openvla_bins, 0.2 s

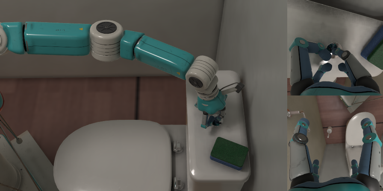R -397 217 912, 6 52 85, 78 -56 28, 126, tips 0 -73 123, 72 0 123, 0 72 123, -72 0 123. L 221 69 1246, 31 61 73, 76 29 -58, 4, tips 0 -1 122, 19 0 91, 0 -19 91, -19 0 91. Camera 1125, -6 -52 -85

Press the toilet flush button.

128 128 128 128 128 128 255 128 128 128 128 128 128 128 128 128 128 128 128 128 130 132 128 128 128 11 128 128 128 128 128 128 128 128 128 128 128 128
